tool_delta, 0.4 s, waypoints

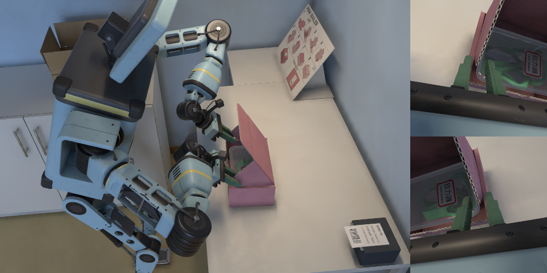R 52 1041 882, 73 68 2, -1 4 -100, 24. L 49 1041 1092, 73 68 1, 6 -5 -100, 24. Base. Camera 1172, -4 69 73, 100 5 0

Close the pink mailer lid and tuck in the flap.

R515503467500480496500 L516497466500479505500 B500500500
